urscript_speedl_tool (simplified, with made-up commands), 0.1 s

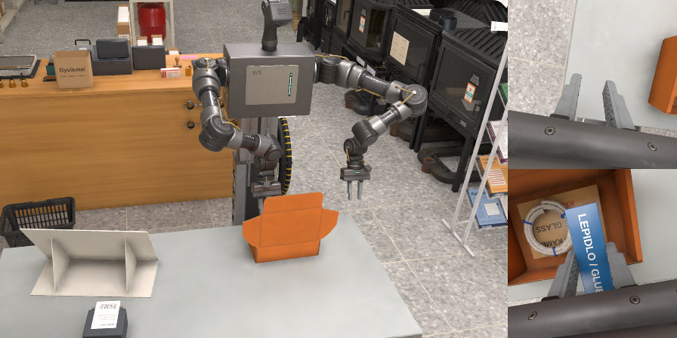R 98 1200 1638, 7 95 -29, -97 0 -24, 34. L 456 1160 1707, 6 94 -34, -98 0 -18, 29. Base. Camera 2162, 2 52 85, 100 -4 0

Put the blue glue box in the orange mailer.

right: speedl(in_tool([0.152, -0.002, 0.146, 0.00, 0.00, 0.00]), a=5)
right: rq_move(188)
left: speedl(in_tool([0.000, 0.000, 0.000, 0.00, 0.00, 0.00]), a=5)
left: rq_move(188)
set_base([0.000, 0.000, 0.00])
